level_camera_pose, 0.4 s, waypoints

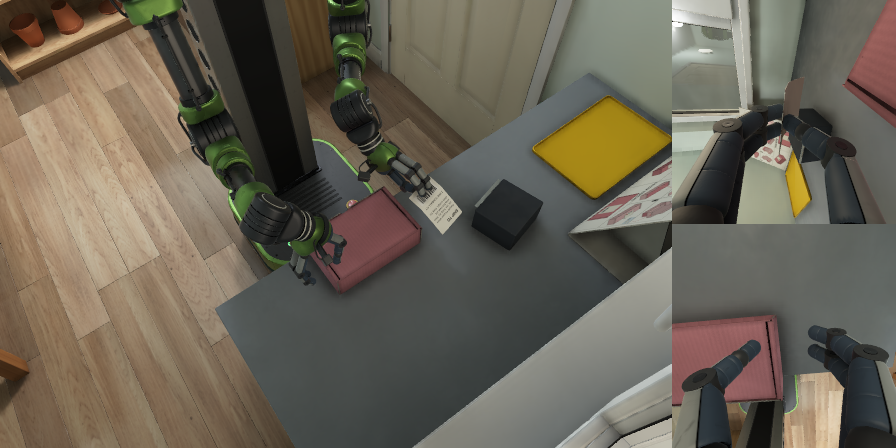R -120 999 490, 9 98 -15, -83 -1 -55, 52, tips 0 -35 145, 12 35 147, -12 34 147. L 105 968 658, 72 23 -66, -16 97 16, 0, tips 0 6 144, 12 -7 146, -12 -7 146. Base. Camera 1845, -8 86 51, 100 9 0
R470750373509598485417499445052t500500500i500500500m500500500 L526742415572523434484597516000t500500500i500500500m500500500 B500500500

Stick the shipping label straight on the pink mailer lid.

R478750375509598485417500445052 Lt500495498i500505498m500506497 B494476500
